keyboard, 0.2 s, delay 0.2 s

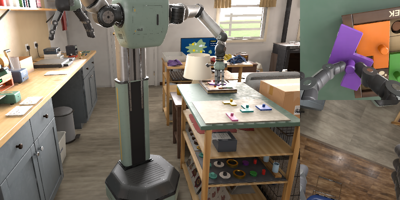R -299 71 975, 0 100 0, 86 0 50, 126, tips 0 -75 145, 23 74 147, 0 74 147, -23 74 147. L 493 483 1778, 0 100 -2, 17 2 98, 10, tips 0 15 144, 23 -84 143, 0 -13 146, -23 -79 144. Base. Camera 1365, -1 33 94, 100 2 0

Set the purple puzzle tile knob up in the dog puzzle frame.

L> d21 f1 w53 k1 q10 x10 index 0 2 1
